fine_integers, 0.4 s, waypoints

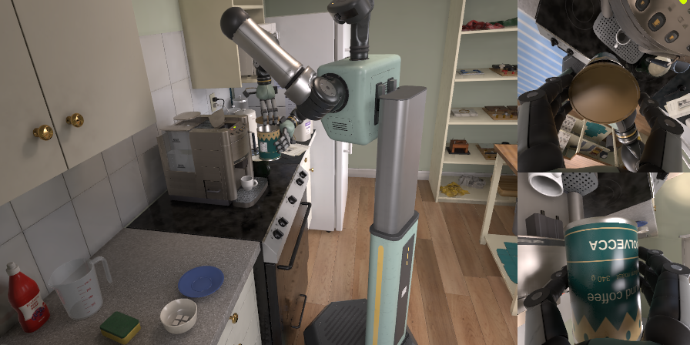R 439 68 261, 10 91 -41, -99 11 0, 92, tips 0 -56 145, 23 53 147, 0 54 147, -23 52 147. L 440 74 383, -1 2 -100, 83 -56 -1, 101, tips 0 61 146, 23 -52 147, 0 -58 147, -23 -54 147. Base. Camera -551 1174 790, 64 -65 -41, -74 -67 -9
43873,6812,26150,-14113,15768,9138,9236,0,-5573,14506,2303,5323,14680,0,5434,14661,-2303,5227,14653,44020,7367,38284,-27630,-14607,-28,10090,0,6081,14554,2303,-5226,14736,0,-5779,14673,-2303,-5426,14707,0,0,0

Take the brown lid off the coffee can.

43824,6838,26197,-14124,15773,9126,7734,0,-1931,14120,2303,3223,14672,0,3331,14661,-2303,3038,14598,45503,10102,38999,-23730,-21070,254,8595,0,2436,14397,2303,-3576,14698,0,-3495,14695,-2303,-3539,14675,-6,11,3
